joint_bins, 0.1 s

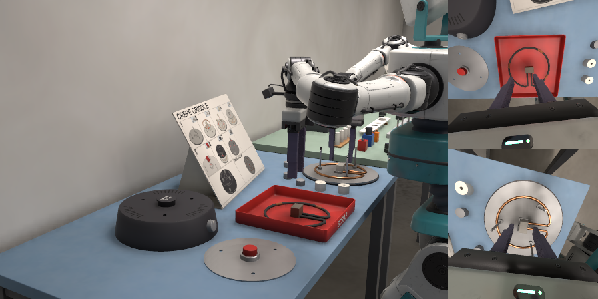R joints 105 36 -115 121 -87 71 -20, 366 -131 61, 0 0 -100, -98 -19 0, 52. L joints 94 85 -84 138 97 -96 67, 292 323 138, 0 0 -100, 25 -97 0, 52. Torso joints 332. Base. Camera -293 1393 502, 59 -77 -25, -79 -61 0

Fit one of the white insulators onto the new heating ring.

134 131 134 127 137 135 124 98 128 128 128 128 128 128 128 104 128 128 128 128
